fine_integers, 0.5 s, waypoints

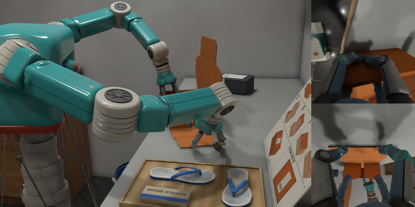R 550 -194 46, -2 70 -72, -72 49 50, 79, tips 0 -47 123, 47 0 123, 0 46 123, -47 0 123. L 518 207 42, 24 -4 -97, 68 72 13, 9, tips 0 10 122, 12 0 122, 0 -12 123, -13 0 122. Base. Camera 310 -1129 447, 10 95 -30, 99 -12 -4
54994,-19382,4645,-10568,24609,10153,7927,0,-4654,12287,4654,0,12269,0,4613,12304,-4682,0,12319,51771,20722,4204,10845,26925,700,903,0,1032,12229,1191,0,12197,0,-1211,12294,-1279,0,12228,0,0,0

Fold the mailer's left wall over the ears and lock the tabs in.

55021,-19355,4654,-10587,24628,10073,7959,0,-4708,12283,4688,0,12271,0,4665,12262,-4691,0,12312,51739,21124,3859,10591,26825,-395,0,0,-1437,10434,-1987,0,9615,0,2328,9367,2059,0,9496,-4,-3,1
